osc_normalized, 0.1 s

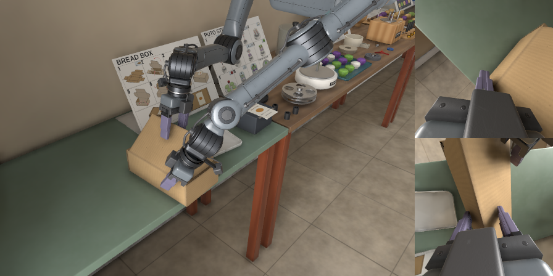R 572 -91 947, 21 1 -98, 97 7 21, 61. L 690 14 872, 26 -48 -84, -79 -60 9, 0. Camera 1133 603 1520, -59 -58 -56, -70 71 1

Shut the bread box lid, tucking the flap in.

[-0.011, -0.002, -0.036, 0.000, 0.000, 0.000, -0.28, 0.000, 0.000, 0.000, 0.000, 0.000, 0.000, 1.00]
